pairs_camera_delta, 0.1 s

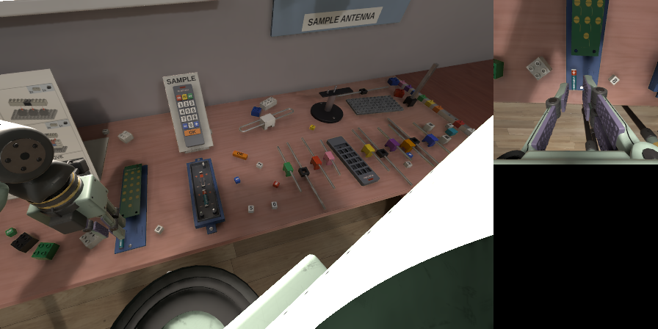R -288 136 438, 1 62 78, 95 -24 19, 22. Base. Camera 495, 0 -63 -78

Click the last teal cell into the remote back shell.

position x=-3 y=+3 z=+2 rotation rx=-0.2 ry=-0.2 rz=+0.2 | base forward=+0 left=+0 turn_left=+0.0
